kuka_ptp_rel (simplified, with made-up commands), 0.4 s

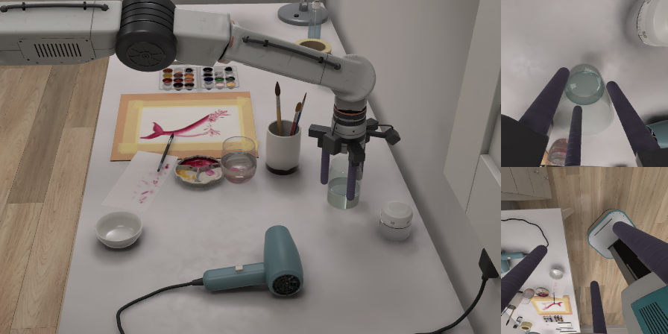R joints 129 23 78 112 95 98 -128, 434 27 315, 0 0 -100, 0 -100 0, 116. L joints 100 37 -31 32 49 -79 21, 608 772 48, 2 2 -100, 77 -64 0, 69. Torso joints 675. Camera 1204 -258 889, -52 64 -57, 76 65 2

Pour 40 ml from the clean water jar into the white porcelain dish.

R: PTP_REL {A1 0.08, A2 0.06, A3 0.05, A4 0.03, A5 0.04, A6 0.06, A7 -0.03}
L: PTP_REL {A1 10.51, A2 -6.11, A3 -6.38, A4 15.11, A5 -0.11, A6 4.75, A7 -2.98}
L: GRIP(60.1)
